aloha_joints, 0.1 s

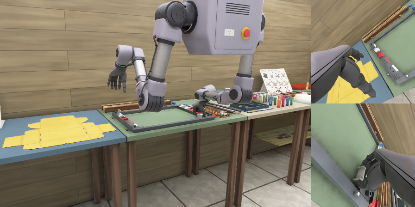R joints -6 -6 92 -19 -47 -10, 454 -280 24, 5 -33 -94, 99 16 -1, 24, tips 12 20 124, 23 73 125, 5 44 71, -11 40 64, -27 38 57. L joints 1 11 133 9 -96 8, 430 300 256, 0 0 -100, -100 0 0, 96, tips 15 12 123, 26 -105 124, 5 -106 125, -16 -106 122, -40 -102 103. Torso joints 731. Base. Camera -781 716 462, 86 -45 -22, -46 -89 0
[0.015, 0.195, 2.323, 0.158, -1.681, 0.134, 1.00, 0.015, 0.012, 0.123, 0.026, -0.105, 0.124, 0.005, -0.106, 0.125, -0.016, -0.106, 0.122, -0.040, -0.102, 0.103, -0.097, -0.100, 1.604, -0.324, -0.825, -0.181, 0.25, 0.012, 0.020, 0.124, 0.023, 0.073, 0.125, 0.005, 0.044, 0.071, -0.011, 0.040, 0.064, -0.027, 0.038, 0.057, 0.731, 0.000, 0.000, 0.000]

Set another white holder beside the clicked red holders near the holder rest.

[0.015, 0.193, 2.322, 0.157, -1.681, 0.133, 1.00, 0.015, 0.012, 0.123, 0.026, -0.105, 0.124, 0.005, -0.106, 0.125, -0.016, -0.106, 0.122, -0.040, -0.102, 0.103, -0.100, -0.099, 1.627, -0.319, -0.844, -0.191, 0.08, 0.020, 0.063, 0.106, 0.020, 0.032, 0.106, 0.005, 0.044, 0.068, -0.011, 0.040, 0.061, -0.027, 0.038, 0.056, 0.731, 0.000, 0.000, 0.000]
